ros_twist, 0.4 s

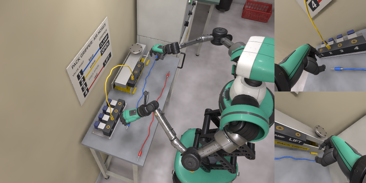R 585 -279 155, 22 -11 -97, 90 -36 24, 17, tips 15 24 124, 15 70 126, 7 43 74, -10 40 66, -21 39 59. L 594 237 105, 22 8 -97, -88 -42 -23, 17, tips 15 -25 124, 15 -70 125, 6 -43 74, -10 -40 66, -22 -39 59. Base. Camera 324 770 1188, 21 -56 -80, -94 -34 -1

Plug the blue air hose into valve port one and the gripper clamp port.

right_twist: {linear: {x: 0.016, y: -0.166, z: -0.072}, angular: {x: -0.83, y: 0.42, z: 0.38}}
right_gripper: {position: 0.017}
right_thumb: {thumb_x: 0.000, thumb_y: 0.000, thumb_z: 0.000}
right_index: {index_x: 0.000, index_y: 0.000, index_z: 0.000}
right_middle: {middle_x: 0.000, middle_y: 0.000, middle_z: 0.000}
right_ring: {ring_x: 0.000, ring_y: 0.000, ring_z: 0.000}
right_little: {little_x: 0.000, little_y: 0.000, little_z: 0.000}
left_twist: {linear: {x: -0.001, y: -0.067, z: -0.030}, angular: {x: 0.95, y: 0.51, z: -0.48}}
left_gripper: {position: 0.017}
left_thumb: {thumb_x: 0.000, thumb_y: 0.000, thumb_z: 0.000}
left_index: {index_x: 0.000, index_y: 0.000, index_z: 0.000}
left_middle: {middle_x: 0.000, middle_y: 0.000, middle_z: 0.000}
left_ring: {ring_x: 0.000, ring_y: 0.000, ring_z: 0.000}
left_little: {little_x: 0.000, little_y: 0.000, little_z: 0.000}
cmd_vel: {linear: {x: 0.000, y: 0.000}, angular: {z: 0.000}}
